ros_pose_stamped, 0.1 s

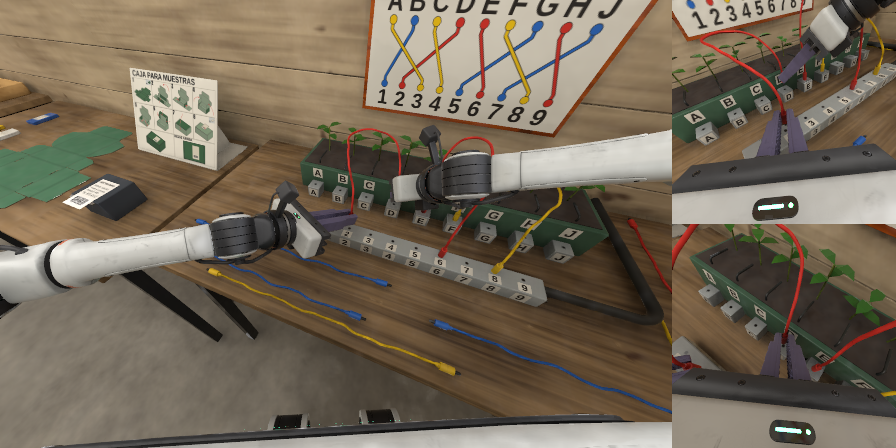R 588 -184 85, 70 7 -71, 11 -99 0, 11. L 508 -49 85, 53 -74 -42, -81 -58 0, 11. Base. Camera 149 -4 463, 67 -3 -74, -5 -100 0
right_pose: {position: {x: 0.5876, y: -0.1836, z: 0.0846}, orientation: {x: -0.923, y: -0.050, z: -0.382, w: 0.020}}
right_gripper: {position: 0.0108}
left_pose: {position: {x: 0.5082, y: -0.0488, z: 0.0850}, orientation: {x: 0.751, y: -0.385, z: 0.478, w: 0.245}}
left_gripper: {position: 0.0111}
base: {forward: 0.0000, left: 0.0000, turn_left: 0.000}

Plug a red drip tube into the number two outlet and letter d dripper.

right_pose: {position: {x: 0.5876, y: -0.1836, z: 0.0846}, orientation: {x: -0.923, y: -0.050, z: -0.382, w: 0.019}}
right_gripper: {position: 0.0002}
left_pose: {position: {x: 0.5073, y: -0.0488, z: 0.0850}, orientation: {x: 0.751, y: -0.385, z: 0.478, w: 0.245}}
left_gripper: {position: 0.0002}
